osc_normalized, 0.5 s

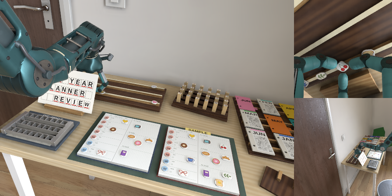R 565 23 22, 1 6 -100, -89 -45 -4, 26, tips 0 -21 136, 18 11 135, -19 11 136. Base. Camera -62 -282 410, 85 11 -51, 18 -98 8

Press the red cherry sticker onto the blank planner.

[0.000, 0.000, 0.000, 0.000, 0.000, 0.000, 0.80, 0.000, 0.041, 0.000, -0.036, -0.018, 0.004, 0.034, -0.020, 0.001, 0.000, 0.000, 0.000]
